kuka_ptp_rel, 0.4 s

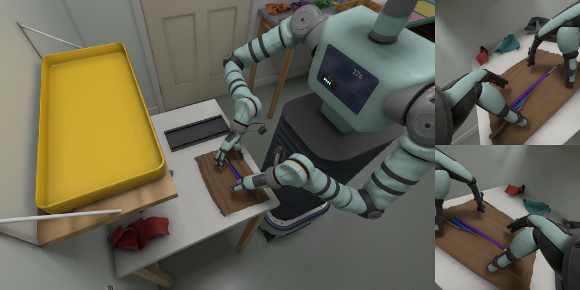R joints 46 39 -59 119 44 -82 106, 436 -25 35, -4 35 -94, 99 10 0, 80, tips 13 -7 104, 18 86 105, 3 86 105. L joints 15 14 -22 122 44 -96 65, 431 75 36, -3 -35 -94, -100 9 0, 78, tips 13 6 104, 18 -85 106, 3 -85 106. Torso joints 227. Base. Camera 673 336 709, -26 -53 -80, -91 40 3

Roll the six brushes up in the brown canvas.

R: PTP_REL {A1 -1.73, A2 -0.79, A3 -0.60, A4 3.39, A5 -1.74, A6 -5.23, A7 3.28}
R: GRIP(79.1)
R: SET_thumb({thumb_x -0.1, thumb_y 1.0, thumb_z -0.1})
R: SET_index({index_x 0.1, index_y -1.2, index_z 0.0})
L: PTP_REL {A1 -2.60, A2 -0.19, A3 -1.51, A4 3.37, A5 -1.75, A6 -1.84, A7 1.09}
L: GRIP(77.4)
L: SET_thumb({thumb_x -0.2, thumb_y -1.1, thumb_z 0.0})
L: SET_middle({middle_x 0.0, middle_y 1.2, middle_z 0.0})
